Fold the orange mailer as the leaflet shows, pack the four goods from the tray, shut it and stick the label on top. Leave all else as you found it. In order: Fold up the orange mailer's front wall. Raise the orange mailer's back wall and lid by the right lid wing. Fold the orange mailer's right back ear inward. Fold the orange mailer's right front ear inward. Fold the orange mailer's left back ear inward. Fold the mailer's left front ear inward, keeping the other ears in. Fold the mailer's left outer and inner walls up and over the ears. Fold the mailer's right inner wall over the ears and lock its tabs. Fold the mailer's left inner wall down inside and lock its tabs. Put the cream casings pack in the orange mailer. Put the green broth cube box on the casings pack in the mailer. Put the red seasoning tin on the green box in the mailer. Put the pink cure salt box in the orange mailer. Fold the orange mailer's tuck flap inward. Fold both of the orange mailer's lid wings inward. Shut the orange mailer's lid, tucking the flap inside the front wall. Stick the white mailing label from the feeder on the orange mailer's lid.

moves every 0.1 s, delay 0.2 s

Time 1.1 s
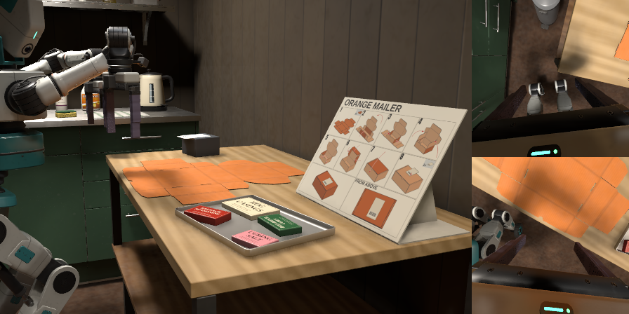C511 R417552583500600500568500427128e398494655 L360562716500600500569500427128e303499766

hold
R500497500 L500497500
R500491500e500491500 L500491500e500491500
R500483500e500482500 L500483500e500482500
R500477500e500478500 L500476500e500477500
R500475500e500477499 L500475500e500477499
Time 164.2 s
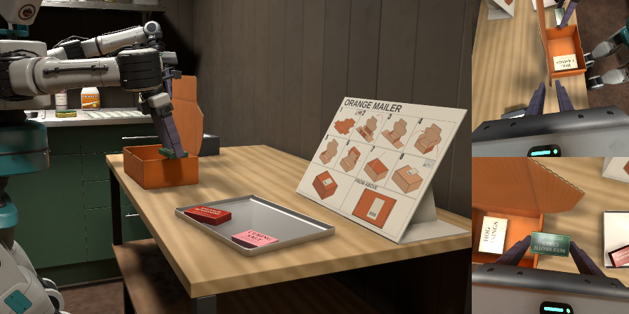C511 R452564583528595513544499410099e451504505 L435532666520588457411498455027e349491683

R476503549501499500500
R476508548e496502553
R478518545e493506548
R480527540e491512542
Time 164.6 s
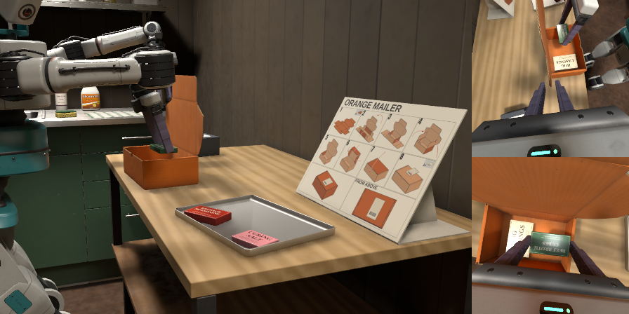C511 R442565605528595513544499410099e452505530 L434532666520588457411498455027e349491683

R485536531e491518532 Le500502500
R490538521
R495531510
R499520502
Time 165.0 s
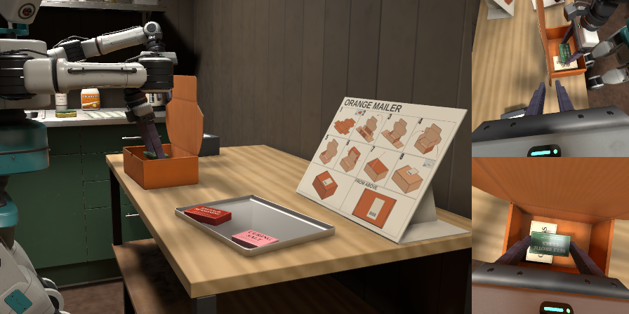C511 R434578621528595513544499410099e448512545 L434532666520588457411498455027e349491683

R501509499
hold
hold
R500501500500500500513
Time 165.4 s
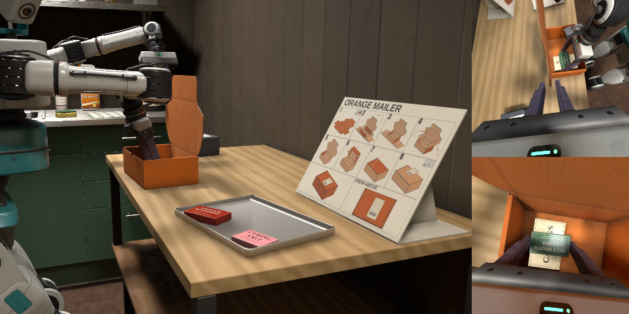C511 R433585622528595514544500410099e447515546 L434532666520588457411498455027e349491683

hold
hold
hold
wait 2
R501497499
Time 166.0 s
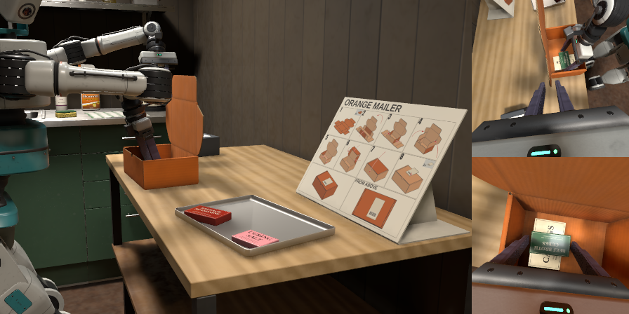C511 R433585622528595514544500410112e447515546 L434532666520588457411498455027e349492683

R503479494
R506460488
R511456477e508475475 Le499500500
R516464467e509477465
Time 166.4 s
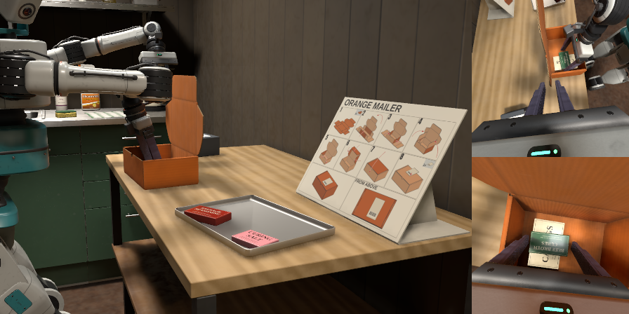C511 R434579621528595514544500410112e449510543 L435532666520588457411498455027e349491683

R520476460499499500500
R522486455499498500497
R520493451499496500500
R518497449499495500500
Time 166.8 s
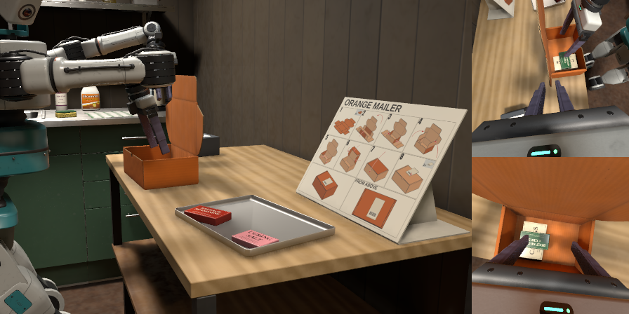C511 R441565606528595515546500411112e452504524 L435532666520588457411498455027e349492683

R515499449499495500500
R513500449499495501497
R512500449499495501500e483502439
R513500449499495500500e477501440
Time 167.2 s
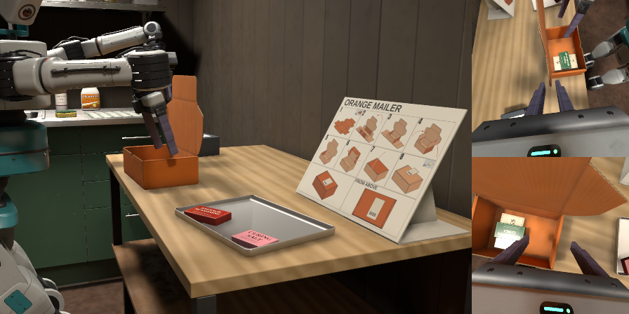C511 R448564584527595517552500415107e450506497 L435532666520588457411498455027e349492683

R514500449500495500500e470502443
R515501449499495500500e465503444
R518500450499494500500
R521500452500493500497
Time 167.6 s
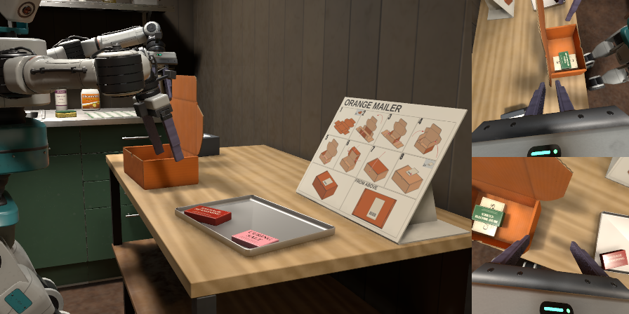C511 R454564561525595519559501419107e437507471 L434532666520588457411498455027e349492683

R523502452500493500500
R524505453499492500500
R524508454499492500500
R524509454499492499500
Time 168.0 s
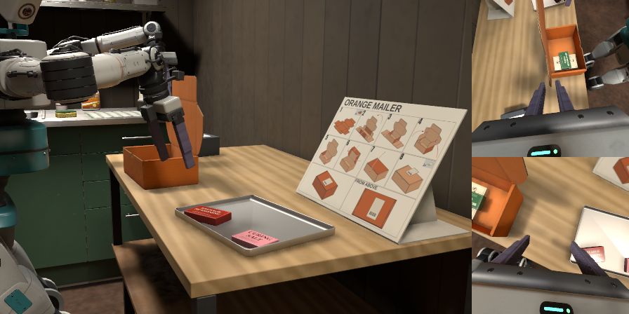C511 R463564540523595522567501426107e420508454 L434532666520588457411498455027e349491683

R523511454499491499500
R524512454499491500500
R524513457500492500500
R522513461500493499500e491502495
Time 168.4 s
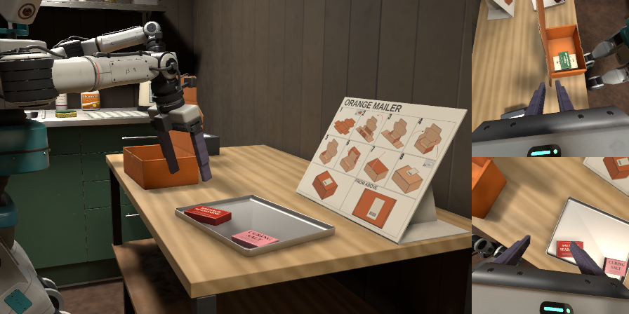C511 R474569520520595524577500436104e409508448 L434532666520588457411498455027e349491683

R513509475499496499500e496503497
R506503490499498499500
R502500498
hold
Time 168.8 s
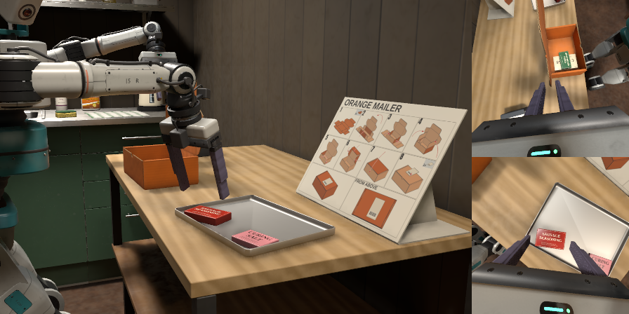C511 R481573506518595526582500442104e407509447 L435532666520588457411498455027e349492683

hold
R504521505500500500503
R507540510
R506538508
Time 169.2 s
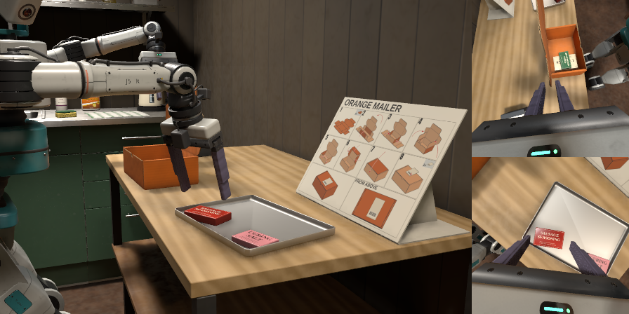C511 R482576507518595525582500443104e408509448 L434532666520588457411498455027e349492683

R502524502
R500511500
R500503500
hold
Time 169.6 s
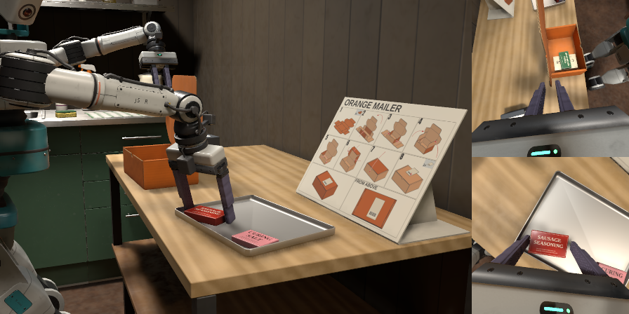C511 R484588509518595525582500443107e412509449 L434532666520588457411498455027e349492683

R500501500500501500478
hold
R500501500500500500500
hold
hold
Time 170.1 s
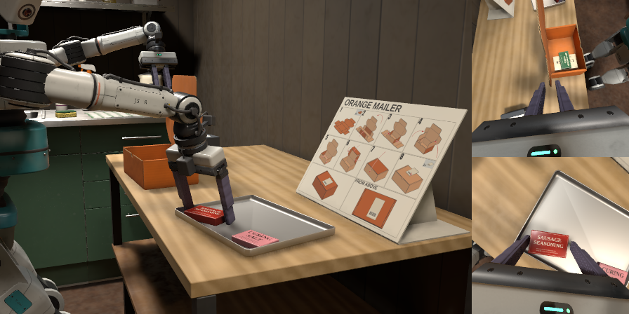C511 R484588509518595525582500442094e411509449 L434532666520588457411498455027e349492683

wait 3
R498478503500502500500
R496457507500504500500
R489455520500507500500
R482467534500509500500
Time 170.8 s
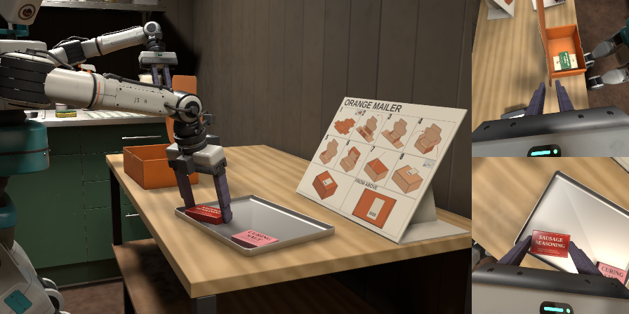C511 R483582510519595525581500441094e410509449 L435532666520588457411498455027e349492683

R478476543500509500500
R476482546500507501500
R475487547500507501500
R475490548501507500500
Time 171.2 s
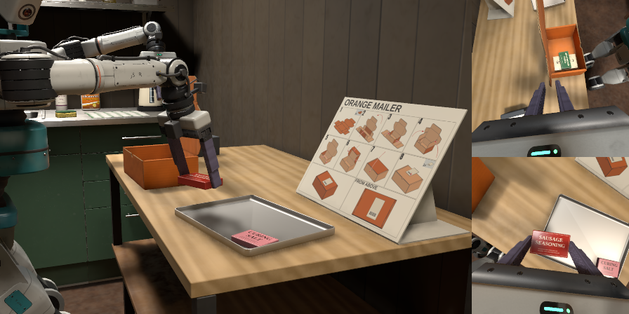C511 R475568525522595522573499431094e415509451 L434532666520588457411498455027e349492683

R475492548501507500500e531498524
R476494548501507501500e535495531 Le499498500
R477497549500507501500
R478499550500507500500
